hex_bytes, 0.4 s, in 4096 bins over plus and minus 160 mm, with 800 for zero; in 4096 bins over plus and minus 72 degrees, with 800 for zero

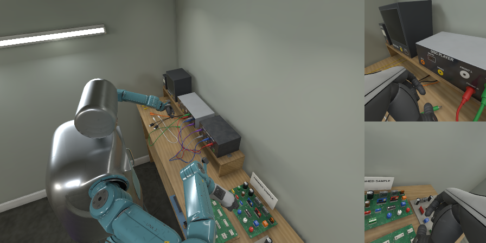R 133 720 380, 11 98 18, 85 0 -53, 11, tips 17 28 106, 18 66 108, 7 43 74. L -88 795 1061, 52 84 -12, 0 -14 -99, 11, tips 17 -29 107, 17 -66 108, 6 -43 74. Base. Camera 1743, -2 62 78, 100 4 0

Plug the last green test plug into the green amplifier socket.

800800800800800800E11800800800800800800800800800679731B8E81A8E2915E0F800800800800800800800800800800800800
